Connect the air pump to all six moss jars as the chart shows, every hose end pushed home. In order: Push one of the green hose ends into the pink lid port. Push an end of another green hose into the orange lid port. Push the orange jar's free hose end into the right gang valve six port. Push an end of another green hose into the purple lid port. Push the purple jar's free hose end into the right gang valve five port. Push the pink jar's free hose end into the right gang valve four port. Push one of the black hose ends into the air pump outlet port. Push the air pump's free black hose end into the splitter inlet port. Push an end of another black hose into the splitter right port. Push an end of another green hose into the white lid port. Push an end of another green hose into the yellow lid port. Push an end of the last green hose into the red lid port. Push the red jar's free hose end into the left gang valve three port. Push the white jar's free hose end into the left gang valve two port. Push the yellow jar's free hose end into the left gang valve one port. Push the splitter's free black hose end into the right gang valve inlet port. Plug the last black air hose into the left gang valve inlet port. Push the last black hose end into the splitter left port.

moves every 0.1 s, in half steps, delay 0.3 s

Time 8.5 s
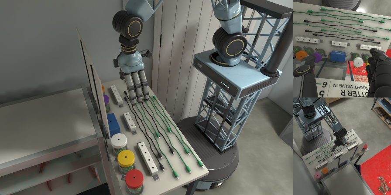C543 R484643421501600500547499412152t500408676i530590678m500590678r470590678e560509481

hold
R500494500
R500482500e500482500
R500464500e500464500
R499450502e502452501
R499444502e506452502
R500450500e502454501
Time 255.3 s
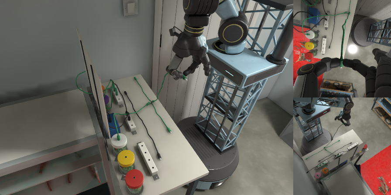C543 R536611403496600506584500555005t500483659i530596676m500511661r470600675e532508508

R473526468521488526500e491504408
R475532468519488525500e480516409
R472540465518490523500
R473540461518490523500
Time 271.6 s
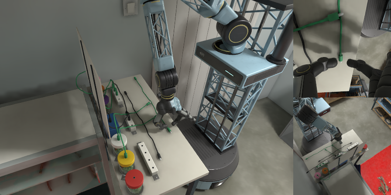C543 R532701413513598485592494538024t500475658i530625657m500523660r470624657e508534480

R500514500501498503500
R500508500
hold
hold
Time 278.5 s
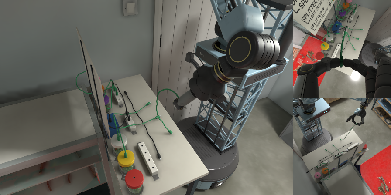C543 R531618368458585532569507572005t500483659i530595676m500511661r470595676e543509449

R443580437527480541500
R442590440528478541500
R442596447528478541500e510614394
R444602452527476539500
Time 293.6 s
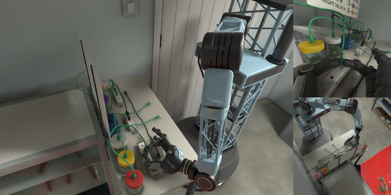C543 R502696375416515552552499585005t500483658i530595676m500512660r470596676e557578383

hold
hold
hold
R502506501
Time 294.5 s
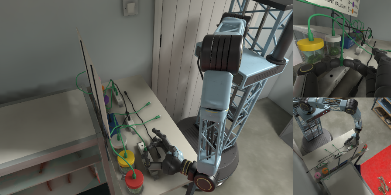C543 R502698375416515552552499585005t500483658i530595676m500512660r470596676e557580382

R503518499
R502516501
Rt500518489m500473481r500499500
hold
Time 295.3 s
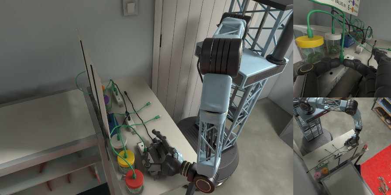C543 R502700375416515552552499585005t500483658i530595676m500512661r470595676e557582382

R499494502t500495499i500516490m500508499r500517490
Rt500494500i500516489m500509500r500516489
Ri500512490r500511491
Rt500498500i500509493m500502500r500509493
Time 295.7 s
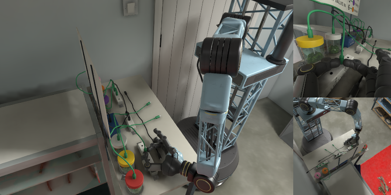C543 R502700375416515552552499585005t500483658i530607670m500512660r470605671e557581382

hold
Rm500499500
R500494500501500503500
R498490499504500508500
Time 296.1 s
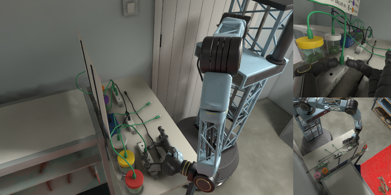C543 R502699375416515552552499585019t500478658i530623658m500520660r470623658e557581382

R498488499503500509500
R500490500504500508500
R500492500503500505500
hold
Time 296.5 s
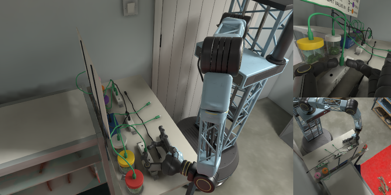C543 R502698375415513552552499585018t500478658i530625657m500520660r470625657e558581382

R500500500
hold
hold
hold
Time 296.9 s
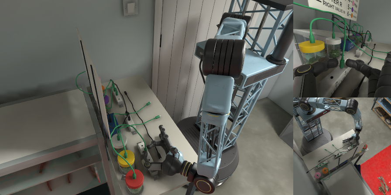C543 R502696375415509552552500585018t500478658i530625657m500519660r470625657e559582381

Rt500503500m500497500
Rt500505500m500495500
hold
Rt500504500m500495500
Rt500503500m500495500
Rt500503500m500495500
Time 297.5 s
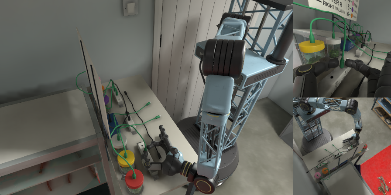C543 R502697375415509552552500585012t500481658i530625657m500516660r470625657e559582381

Rt500504500m500501500
Rt500502498i500499501m500495497r500499501
Rt500508494i500496503m500485490r500496503
Rt500513491i500492506m500475484r500492507
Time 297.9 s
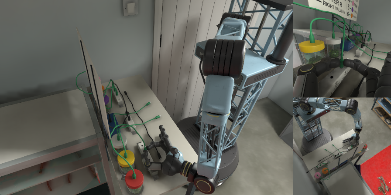C543 R502697375415509552552500585006t500483658i530625657m500513661r470625657e559582381

Rt500515490i500492506m500474482r500493506
Rt500516490i500492506m500473482r500492506
Ri500492506r500492506
Ri500492505r500492506
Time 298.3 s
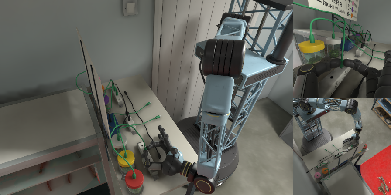C543 R502697375415509552552500585006t500484658i530619662m500513660r470620661e559582381

Ri500492505r500492505
R500502500i500492505
R503506499i500492505r500497502
R505510497i500492505r500495503
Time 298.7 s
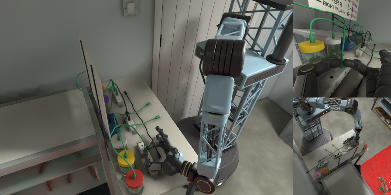C543 R502697375415509552552500585005t500484658i530609668m500513660r470611668e559582381

R503514497i500493504
R503516497r500497501
R503516499r500498501
R503516497r500498501
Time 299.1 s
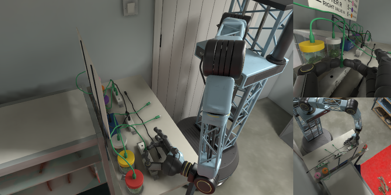C543 R503697375415508552552500585005t500484658i530600674m500512661r470604672e559583381

R505514497i500499500r500496502
hold
R503508497
R503508497t500517488i500499500r500498501
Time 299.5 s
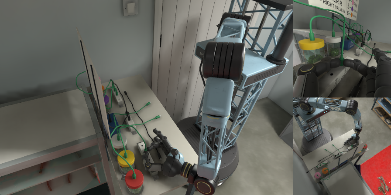C543 R503699375415508552552500585005t500484659i530597676m500512661r470601674e559584380

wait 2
R504508499
R504506501
R501504503
R497504501
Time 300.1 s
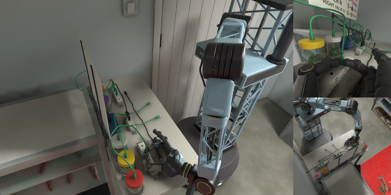C543 R503699375415508552552500585005t500484659i530595676m500512661r470597676e560585380

R496504501
R496504499
R497504497
R499504496
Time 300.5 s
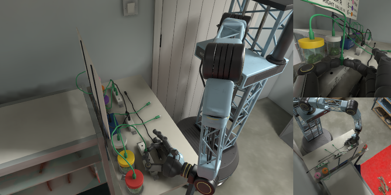C543 R503699375415508552552500585005t500484659i530595676m500512661r470597676e559585380

R501504498
hold
hold
R500502500
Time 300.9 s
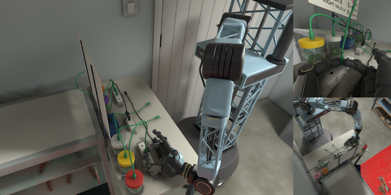C543 R503699375415508552552500585005t500484659i530595676m500513661r470597676e559585380

hold
hold
hold
hold
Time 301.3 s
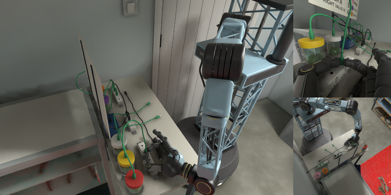C543 R503699375415508552552500585005t500484659i530595676m500512661r470597676e559585380

R500506500
R500508500
R500512500
R501512498
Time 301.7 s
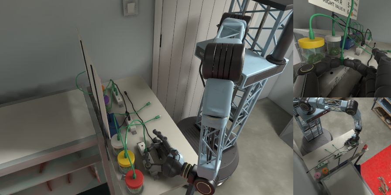C543 R503699375415508552552500585005t500484659i530595676m500512661r470597676e559585380

hold
hold
R500512500
Rt500515490m500475483
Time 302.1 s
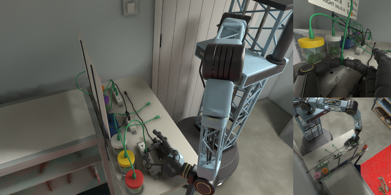C543 R503700375415508552552500585005t500484659i530595676m500512661r470597676e559586380

R501506498t500507496m500488494
R503500499t500499500m500499500
R503498497m500501500
R505496497t500499500
R516482497497498495500t500498500m500502500
R532466498494496487500t500497500i500507497m500503500r500507496
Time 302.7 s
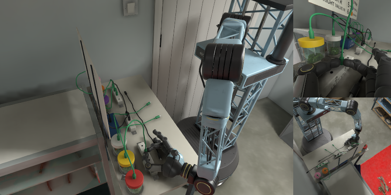C543 R503700375415509552552500585005t500483659i530595676m500512661r470597676e559585380

R540456505489490475500t500495499i500515492m500506499r500515491e473406535
R539456517486486466500t500493499i500520489m500508499r500516490e446386562
R524460529485484457500i500518488r500516489e437374580
R513466538484482453500i500514490r500514490e444370591
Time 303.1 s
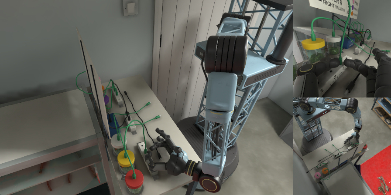C543 R508695374414515549550499587010t500481659i530598675m500515661r470600674e560579381

R505470542486482449500i500505495m500502500r500511492e444370606
R500474544489482446500i500509492r500506495e441378619
R498478544491482446500i500505496r500502498
R499480542492482447500i500503497r500502498
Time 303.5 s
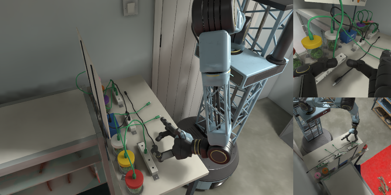C543 R513688379418545535537496593023t500476657i530618663m500522660r470621661e550555395

R499480542494484449500i500504496
R497480541496486450500
R497484541498486451500
R496488545499484453500
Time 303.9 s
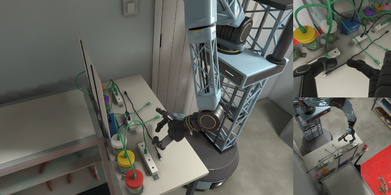C543 R513684387436574521522491597024t500475658i530621660m500523660r470622660e539533419

R494492551499482458500
R491496558499480460500
R490504566499476464500
R485508575500472468500
